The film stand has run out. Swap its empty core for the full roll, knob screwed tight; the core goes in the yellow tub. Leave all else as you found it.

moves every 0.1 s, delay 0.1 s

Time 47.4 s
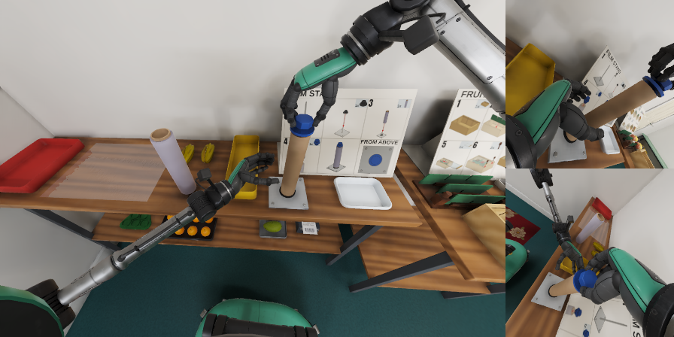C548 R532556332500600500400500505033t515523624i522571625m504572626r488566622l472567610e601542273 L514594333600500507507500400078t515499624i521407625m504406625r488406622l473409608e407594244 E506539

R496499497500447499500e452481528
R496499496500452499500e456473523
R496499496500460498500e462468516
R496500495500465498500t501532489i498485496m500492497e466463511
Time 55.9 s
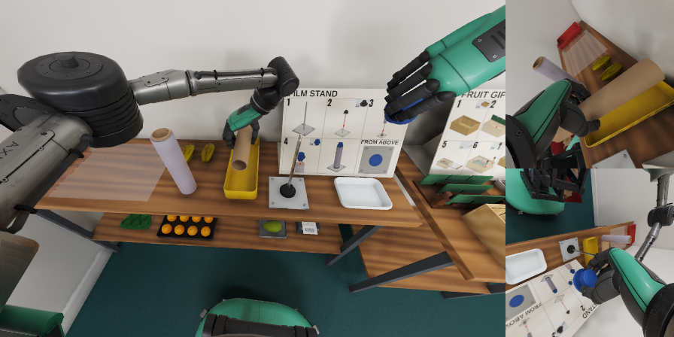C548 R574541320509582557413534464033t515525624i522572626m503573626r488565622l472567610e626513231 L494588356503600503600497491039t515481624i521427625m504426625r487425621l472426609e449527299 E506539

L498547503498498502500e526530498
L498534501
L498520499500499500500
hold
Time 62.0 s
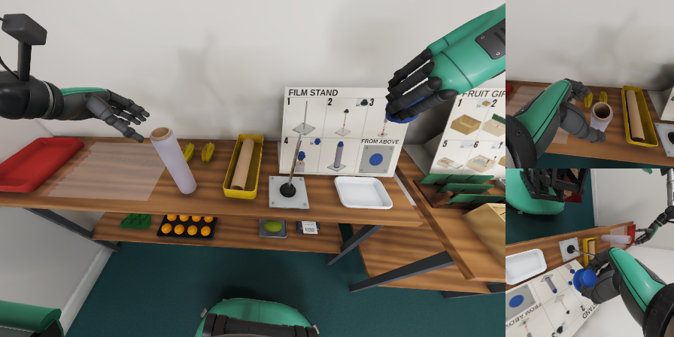C548 R574541320509582557413534464033t515524624i521572626m505573625r488565622l472567610e626513231 L433558335556580519532499405088t515505624i521402625m504402625r487402622l472403606e374536224 E506539

L495507497500501500500
hold
hold
L500500499
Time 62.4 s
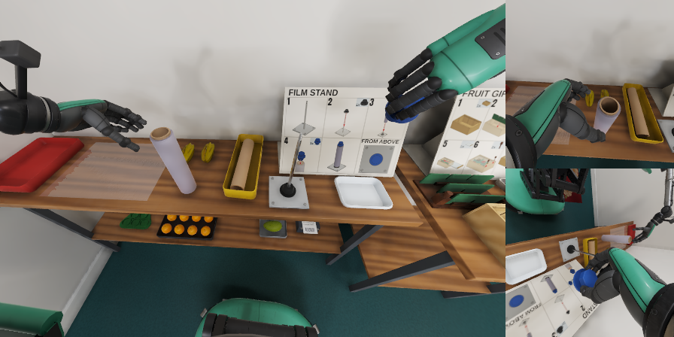C548 R574541320509582557413534464033t515524624i521572626m504573625r488565622l472567610e626513230 L430562334557580518530500405088t515505624i521402625m504402625r487402622l472403606e374536221 E506539

L501501499t500495500i500504500m500504500r500503500l500503501
L505506500t500494500i500505500m500505500r500504500
L510514502i500505500m500505500r500504500l500502501
L517523505t500494501m500502500r500503500
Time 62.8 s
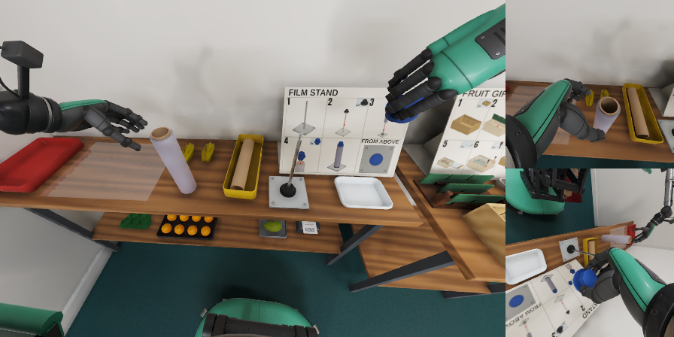C548 R574541320509582557413534464033t515524624i521572626m504573625r488565622l472567610e626513231 L431562334557580518530500405081t516501624i521406625m504405625r487404622l473407608e374536221 E506539

L521528507t499499500i500501500m500501500
L520528506
L516523504t500498500i500504500m500504500r500503500l500504501
L511516502t500491500i500509500m500510500r500508500l500510502
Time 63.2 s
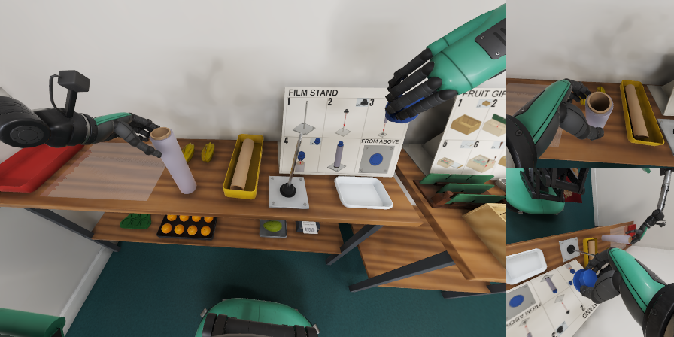C548 R574541320509582557413534464033t515524624i521572626m504573625r488565622l472567610e626513230 L438572337557580518530500404075t515498624i521408625m504407625r487407622l473406608e374535228 E506539

L507510501t500488500i500512500m500512500r500511500l500511501
Lt500489500i500512500m500512500r500512500l500512500
Lt500490500i500511500m500512500r500512500l500505500
Lt500495500i500502500m500501500r500505500l500502500
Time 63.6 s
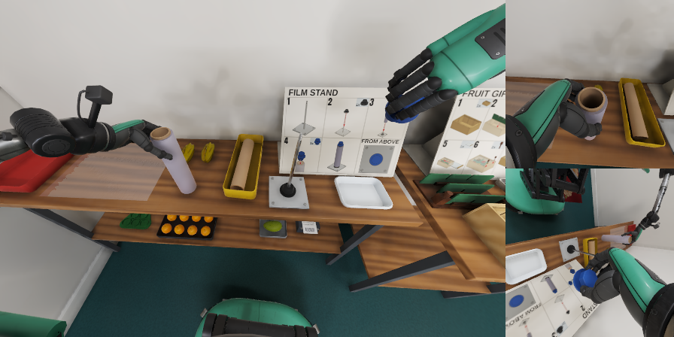C548 R574541320509582557413534464033t515524624i521572626m504573625r488565622l472567610e626513230 L442577338557580518530500404054t515488625i521420626m504419625r487418622l473420609e374535231 E506539

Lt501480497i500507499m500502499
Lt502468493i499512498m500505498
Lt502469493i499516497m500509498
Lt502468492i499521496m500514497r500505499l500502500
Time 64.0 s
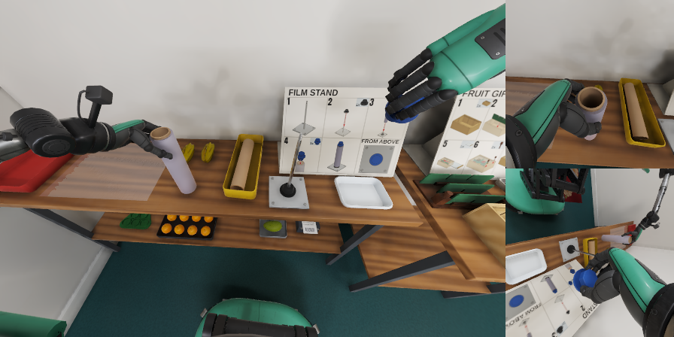C548 R574541320509582557413534464033t515524624i521572626m504573625r488565622l472567610e626513230 L442577338557580518530500404051t515485624i521420626m504418625r487423622l473422609e374535231 E506539

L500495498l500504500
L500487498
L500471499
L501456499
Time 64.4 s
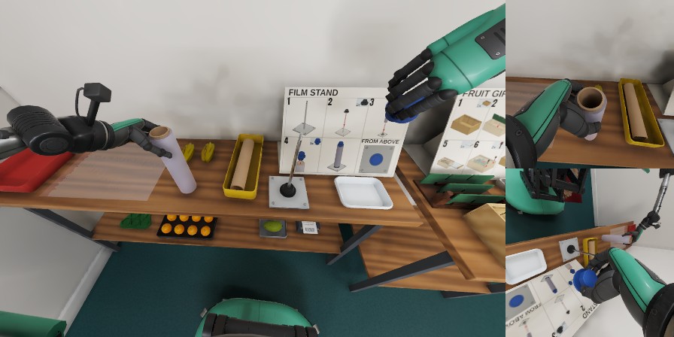C548 R574541320509582557413534464033t515524624i521572626m504573625r488565622l472567610e626513230 L442575338557580518530500404050t515485624i521421626m503419625r487425622l473425609e374535231 E506539

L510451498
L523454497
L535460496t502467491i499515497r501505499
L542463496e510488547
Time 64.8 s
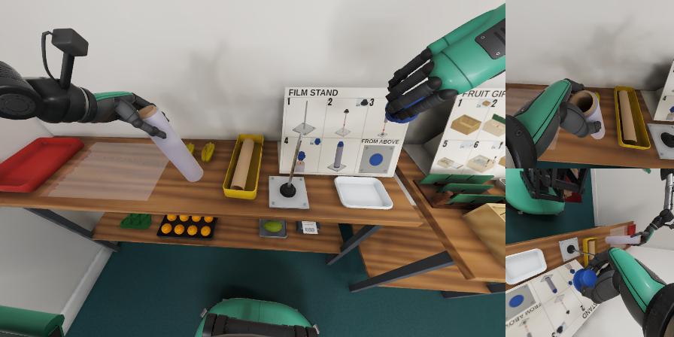C548 R574541320509582557413534464033t515524624i521572626m504573625r488565622l472567610e626513231 L446558338557580518530500405046t515484624i521426625m503420625r486424622l473425609e375534235 E506539

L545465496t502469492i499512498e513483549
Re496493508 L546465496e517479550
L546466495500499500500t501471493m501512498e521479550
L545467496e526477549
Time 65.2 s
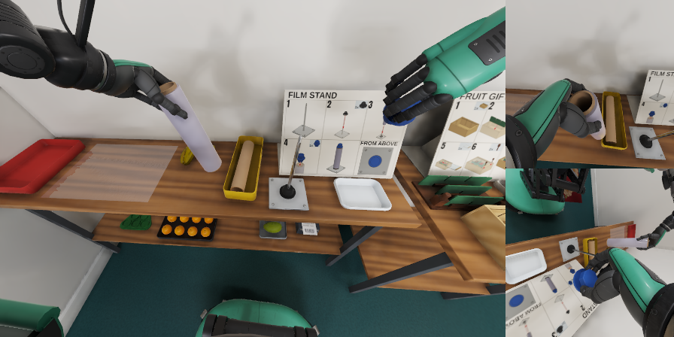C548 R574542321509582557413534464033t515524624i521572626m504573625r488565622l472567610e626513231 L464544338558580518530500404046t516484624i521425625m503420625r486424621l473425609e378529250 E506539

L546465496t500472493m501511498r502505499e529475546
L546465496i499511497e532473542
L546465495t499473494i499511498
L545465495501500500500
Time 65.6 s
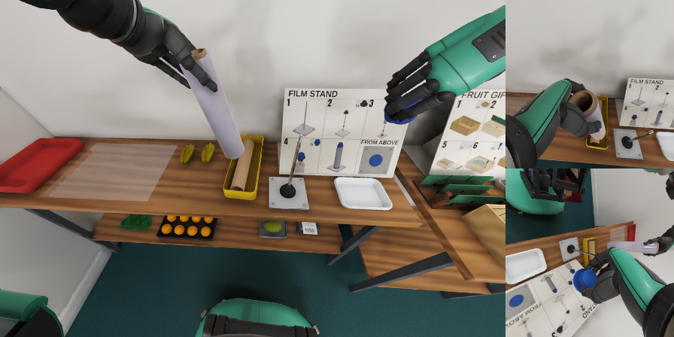C548 R574541321509582557413534464033t515524624i521572626m504573625r488565622l472567610e626512230 L483530336557580518530499405047t516484624i521425625m504420626r487424621l473425609e388519266 E506539

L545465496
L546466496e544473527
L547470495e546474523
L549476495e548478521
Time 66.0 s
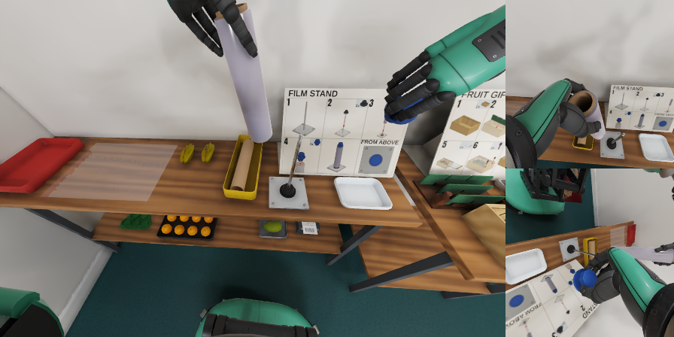C548 R574541320509582557413534464033t515524624i521572626m504573625r488565622l472567610e626512230 L501516336557580518530500405047t515484624i521425625m504420626r487423621l473425609e403507278 E506539

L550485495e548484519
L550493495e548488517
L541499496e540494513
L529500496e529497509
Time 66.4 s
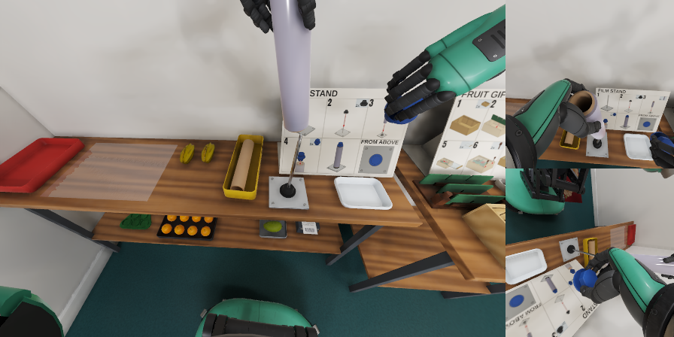C548 R574541320509582557413534464033t515524624i521572626m504573625r488565622l472567610e626512230 L522509334557580518530499405047t515484624i521425625m504420626r487423621l473425609e422498284 E506539

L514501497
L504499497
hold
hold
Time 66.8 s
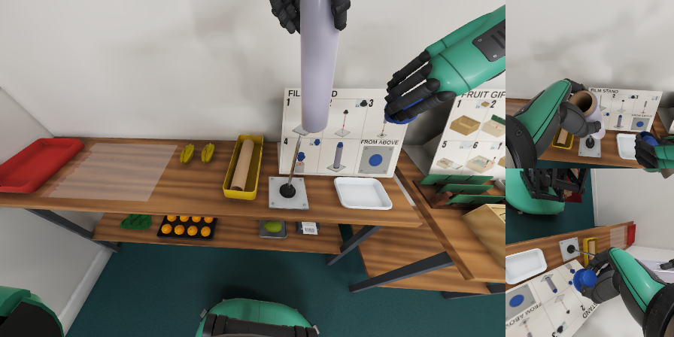C548 R574541320509582557413534464033t515524624i521572626m504573625r488565622l472567610e625512230 L530509334557580518530500405047t515484624i521425625m504420626r487423621l473425609e429496286 E506539

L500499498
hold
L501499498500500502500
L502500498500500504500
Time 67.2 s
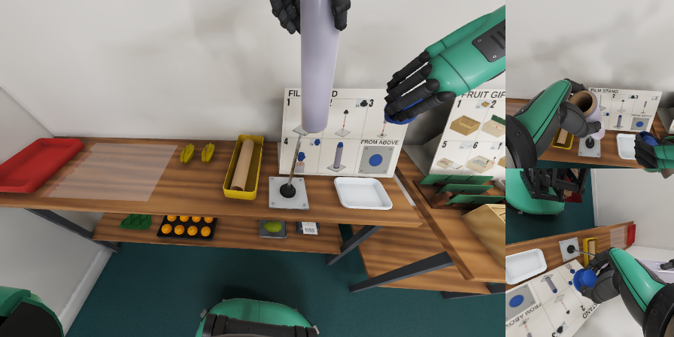C548 R574541320509582557413534464033t515524624i521572626m504573625r488565622l472567610e626512230 L530509334558580518530500405047t515484624i521425625m504420626r487423621l473425609e429496286 E506539

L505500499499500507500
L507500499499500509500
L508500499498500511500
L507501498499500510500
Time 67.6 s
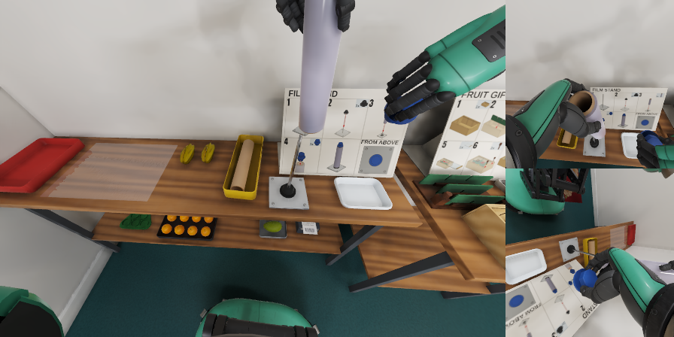C548 R574541320509582557413534464033t515524624i521572626m504573625r488565622l472567610e626512230 L532510334550585517530501405047t515484624i521425625m504420626r487423621l473425609e434494286 E506539

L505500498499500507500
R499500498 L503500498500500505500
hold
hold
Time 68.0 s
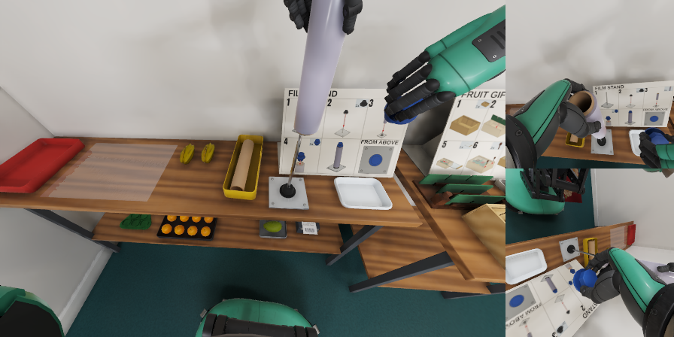C548 R574541320509582557413534464033t515524624i521572626m504573625r488565622l472567610e625512230 L534510334541590516530503405047t515484624i521425625m504420626r487423621l473425609e440492286 E506539

hold
L500501498499500500500
L500504498
L500509498499500501500
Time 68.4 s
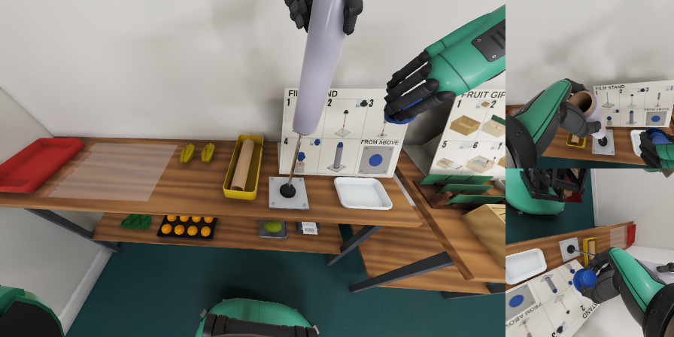C548 R574541321509582557413534464033t515524624i521572626m504573625r488565622l472567610e626512230 L534510334540590515530503405047t515484624i521425625m504420626r487423621l473425609e441492286 E506539

L499516499499500501500
L499528498499500501500e499512508
Rt502531489i499481495 L498539498e497515509
L499546498e496519511
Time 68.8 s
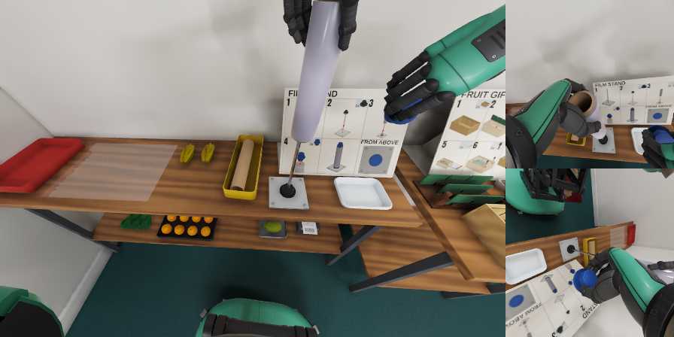C548 R574541321509582557413534464033t515524624i521572626m504573625r488565622l472567610e625512230 L534517335539591514530502405047t515484624i521425625m504420626r487423621l473425609e440494287 E506539

L499550498e496522512
L499550498e498522512
L499551497e499522511
L499550497e502523511
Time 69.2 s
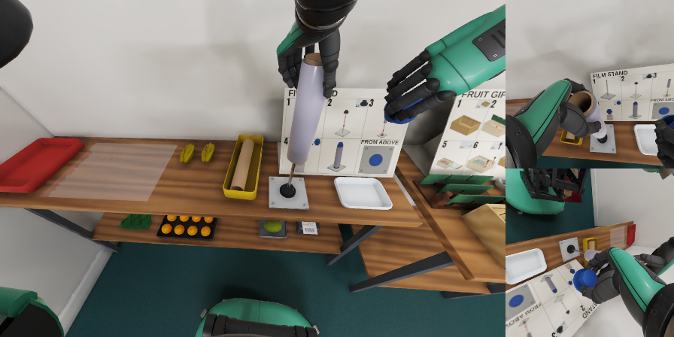C548 R574541320509582557413534464033t514524624i522572626m504573625r488565622l472567610e626512230 L534537335539591514530502405047t515484624i521425625m504420626r487423621l473425609e438501290 E506539

L499550497e503522510
L499545498
L499538498
L499527498
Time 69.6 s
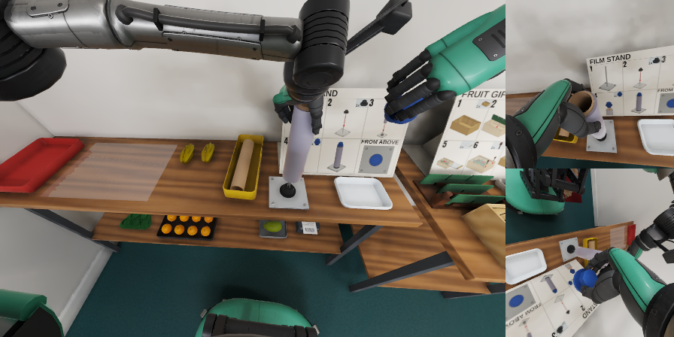C548 R574541320509582557413534464033t514524624i522572626m504573625r488565622l472567610e626512230 L534557334539591514530502405047t515484624i521425625m504420626r487423621l473425609e437508293 E506539

L500517497
L500508497
hold
hold
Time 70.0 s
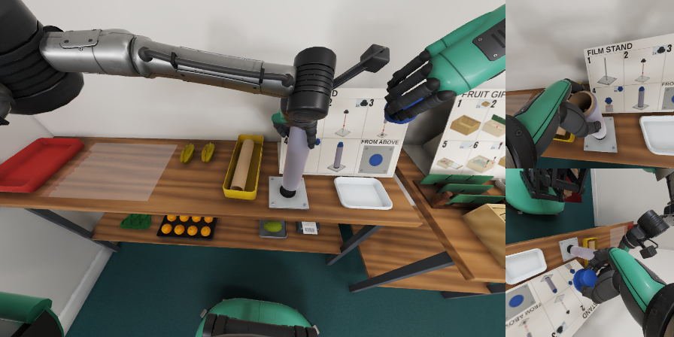C548 R574541320509582557413534464033t514524624i522572626m504573625r488565622l472567610e626512230 L534565334539591514530502405047t515484624i521425625m504420626r487423621l473425609e438512295 E506539

L499500499500500501500
L499501499
L500504498500500501500
L500507497500500501500
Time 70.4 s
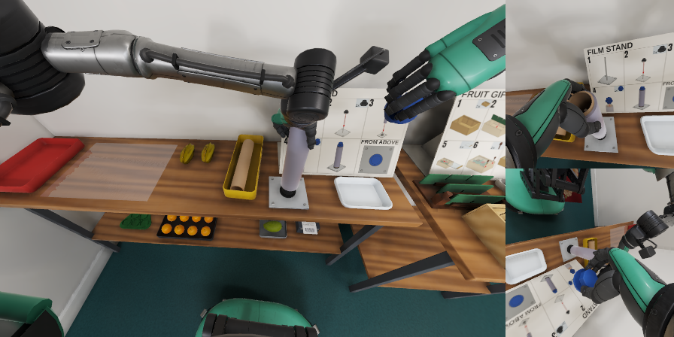C548 R574541320509582557413534464033t514524624i522572626m504573625r488565622l472567610e626512230 L534566335538592514530502405047t515484624i521425625m504420626r487423621l473425609e438512295 E506539

L500512498m501512497r502504500
L500515498t500479496i499508499m500509498r501503500e505508503
L500514498t500493499i500503499m500503499r500501500e504508503
L499509498t500501500i500499500m500499500r500500499l500499500e504506502
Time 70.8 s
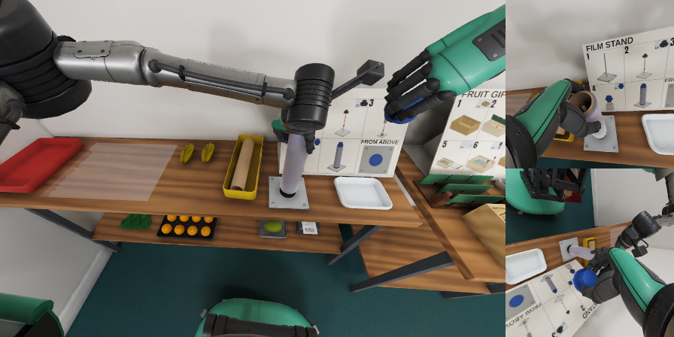C548 R574541320509582557413534464033t514524624i522572626m504573625r488565622l472567610e626512230 L534570334537592514530502405047t515484624i521425625m504420626r487423622l473425609e439513296 E506539

L499505498t500501500i500499500m500499500r500499500l500498500
Rt504531489 L499501498t500501500i500498500m500498500r500498500l500497500
Lt500502500i500498500m500498500r500497500l500497500
Lt500506500i500493500m500495500r500494500l500493500
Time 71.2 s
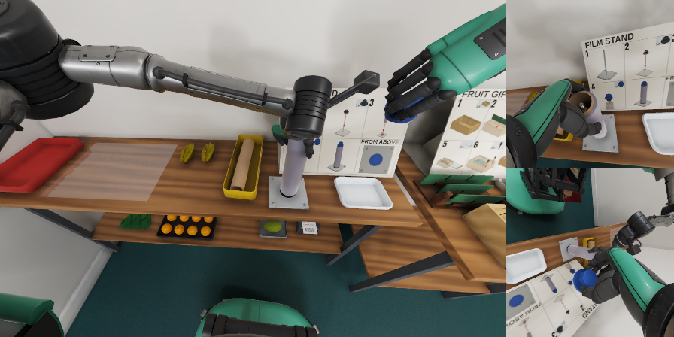C548 R574541320509582557413534464033t514524624i522572626m504573625r488565622l472567610e626512230 L534573334537592514530502405051t515487624i521423625m504418626r487422622l473424609e439514296 E506539

Lt500510500i500488500m500490500r501490500l500489500
Lt500510500i500488500m500490500r501489500l500489499
Lt500506500m500495500
Lt500502500m500500499r500497500
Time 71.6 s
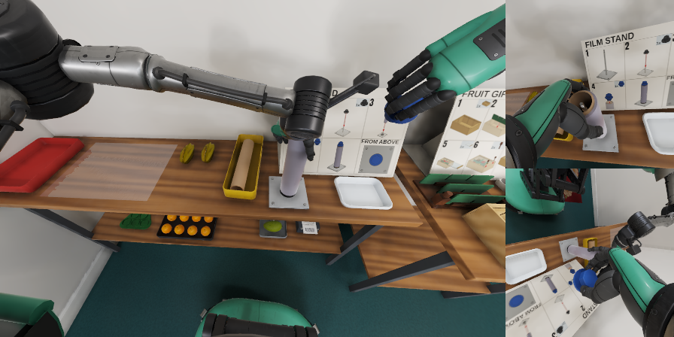C548 R574541320509582557413534464033t515524624i522572626m504573625r488565622l472567610e626512230 L534573334537592514530502405071t515496625i522412625m504408626r487411622l472412609e439514296 E506539

L499499498t500503500i499496500m500499500r500496500l500497499
L498495498m500498500r500497500
L495488497
L490478495l500498500
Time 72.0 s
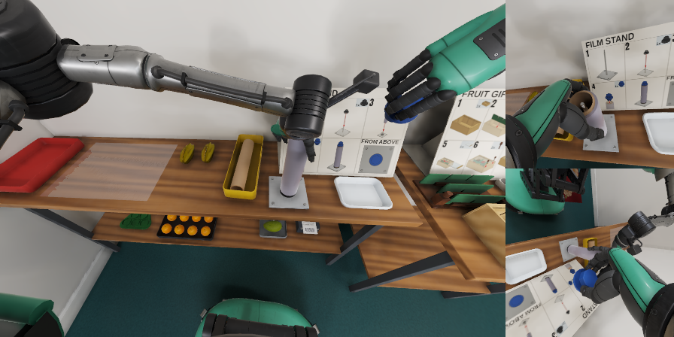C548 R574541320509582557413534464033t515524624i522572626m504573625r488565622l472567610e625512230 L534572334537592514530502405079t515500625i521406625m504406625r488406622l473408608e439514296 E506539

R499500498 L484469494
R495500499498500500500 L477466494500500499500l500498500e474491492
R490500501495499500500 L469470496500501498500l500498499e468492489
R481500504491498500500 L459478499500501497500
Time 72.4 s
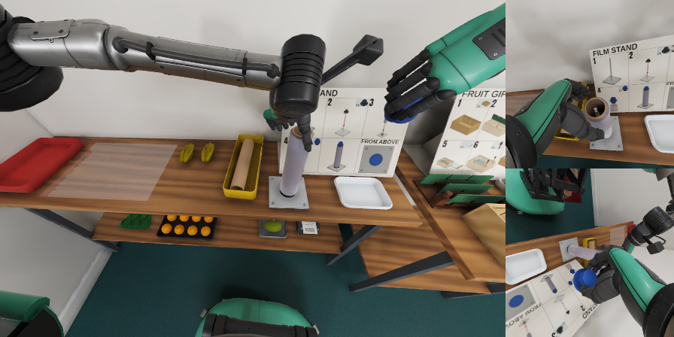C548 R573541321509582556413534464033t515524624i522572626m504573625r488565622l472567610e625512231 L528561333538592514530502405080t515501625i521406625m504406625r488405622l472405607e432509293 E506539

R473500507488497501500 L452484501500501496500
R466500509486496501500 L447488502500502495500
R464500510484495501500 L446490503501502494500e446515472
R463501510484495501500 L446490503501502494500
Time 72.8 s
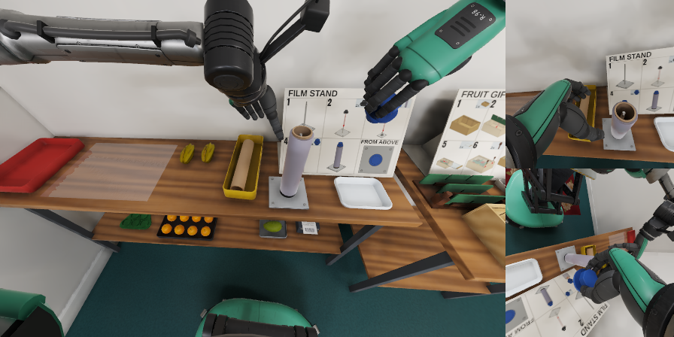C548 R564541323506590543414527456033t515524624i522572626m504573625r488565622l472567610e619505242 L510553333543589514529501404080t515501625i521406625m504406625r488405622l473407608e411511285 E506539

R463501510484495501500 L446490503501501494500
R463500510484496501500 L446489503500501494500
R463501510484496501500 L446490503500501494500
R463507510485496501500e456516548 L448490503500501495500
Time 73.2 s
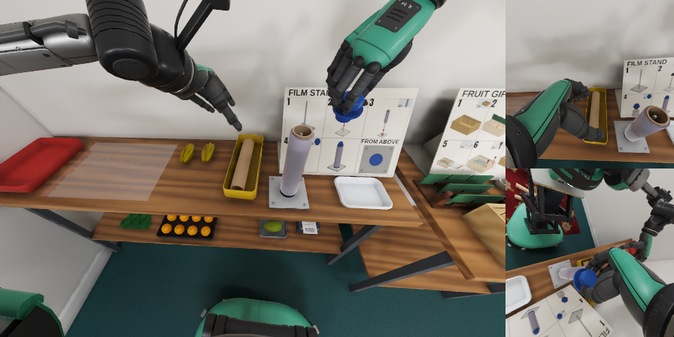C548 R549541327502598521418514445033t515524624i522572626m504573625r488565622l472567610e605500259 L488548335550585515527501404080t515501625i521406625m504406625r488405622l473407608e390518269 E506539

R463512509487496501500e456522545 L452491503501501495500
R469515507491497501500e462519534 L464493502501501496500
R477514504495499501500 L476496500
R488508501498500501500 L489497499
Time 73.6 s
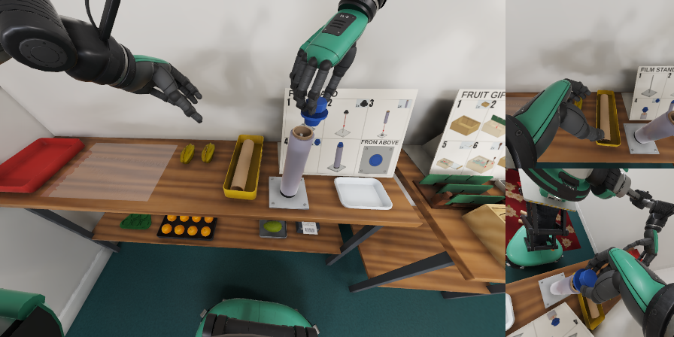C548 R534545331501600502421502439033t515524624i522572626m504573625r488565622l472567610e591506273 L469545337556581515525500403080t515501625i521406625m504406625r488405622l473407608e380526253 E506539

L497499498500500500500
R501501498
hold
hold
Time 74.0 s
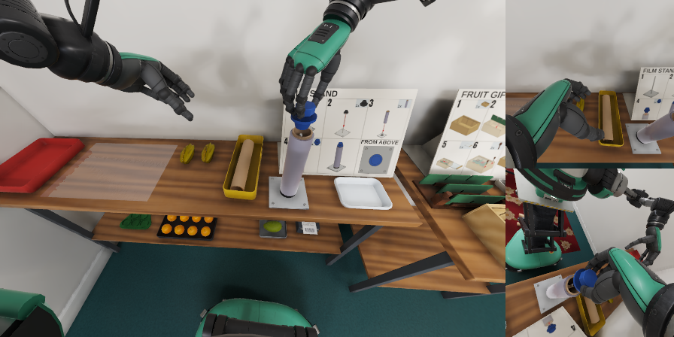C548 R531547332500600500421500439033t515524624i522572626m504573625r488565622l472567610e588507275 L466544337557581515525500403080t515501625i521406625m504406625r488405622l473407608e379527251 E506539

R500503498501500500500
R502505498502500501500
R503509498502500502500e499515507
R504512497502500502500e501516506
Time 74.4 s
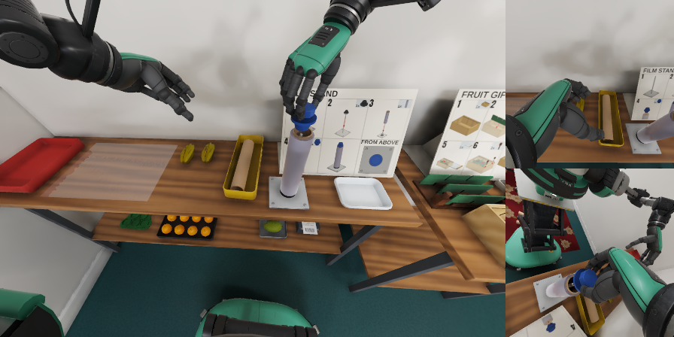C548 R532549332499600502421500439033t515524624i522572626m504573625r488565622l472567610e590507275 L466544337557581515525500403080t515501625i521406625m504406625r488405622l473407608e379527251 E506539

R503515497e499515506
R502515498501500501500
R500512498
R499509498500501500500
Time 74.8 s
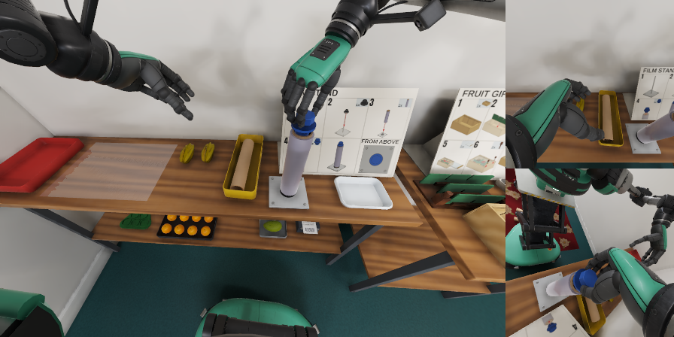C548 R532554332497600503421500439033t515524624i522572626m504573625r488565622l472567610e593511275 L466544337557581515525500403080t515501625i521406625m504406625r488405622l473407608e379527251 E506539

R499504499500508500500
R498502500500515500500
R499501499501519500500t504531489i498482495m501491498
R501501499501520500500t503528491i498484496e509499493
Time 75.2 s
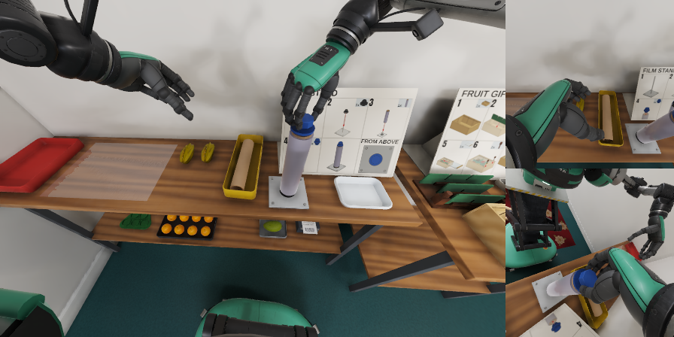C548 R532555332497600503413499450033t516524625i522571625m504573625r488565622l472567610e595512274 L466544337557581515525500403080t515501625i521406625m504406625r488405622l473407608e379527251 E506539

R501501497501521500500t502526491i498485496m501492498
R500501496500521500500t501523493i499486497
R498502496500521500500t501526491i499484496
R497501497500520500500t502524492i499486496m500492498
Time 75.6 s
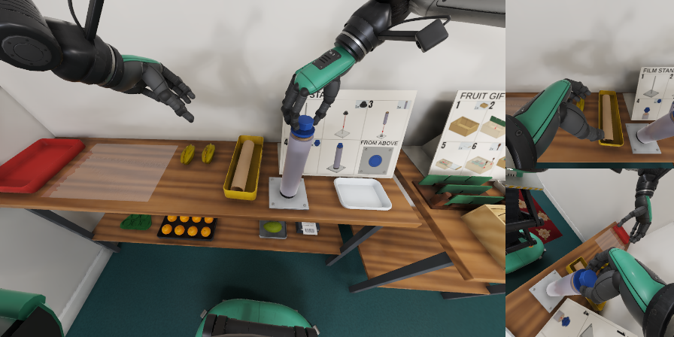C548 R532556332498600504403499477033t515524624i521572625m504573625r488565622l472567610e602511269 L466545337557581515525500403080t515501625i521406625m504406625r488405622l473407608e379527251 E506539

R496501498501520500500t503528491i499484496e501495497
R496501500501520500500t503532489i499483496m500491498e500494497
R498501500500520500500t503534488m501491498e501495496
R499501500500520500500i499483495
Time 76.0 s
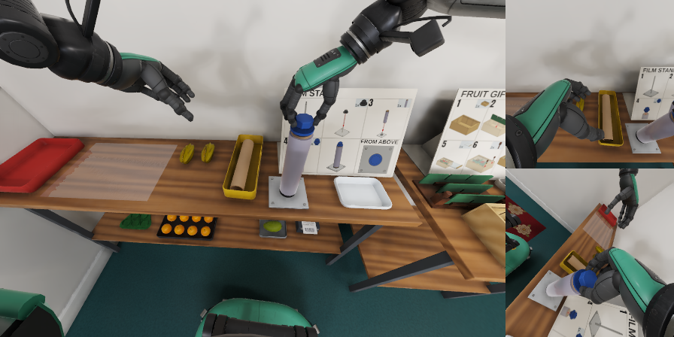C548 R531555332499600504400499505033t516523624i521570625m504572625r488565622l472567610e606508264 L466544337557581515525500403080t515501625i521406625m504406625r488405622l473407608e378527251 E506539

R500499500500520500500
R499497500501519500500
R499496500501513500500
hold
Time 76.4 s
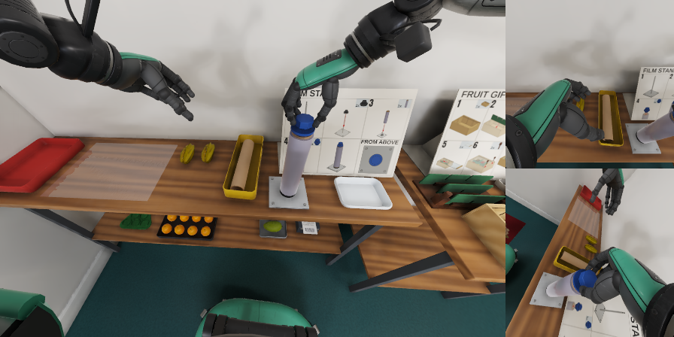C548 R531555332500600504405499531033t516523624i521571625m504572626r488565622l472567610e609505259 L466544337557581515525500403080t515501625i521406625m504406625r488405622l473407608e379527251 E506539

Rt501533488
hold
Rt501532489
R500498500500500500500t500517496i499491498m500496499
R500499500499500500500t501500500i500499500m500499500
R501500500498501500500t500499500i500501500m500501500r500501500l500501500
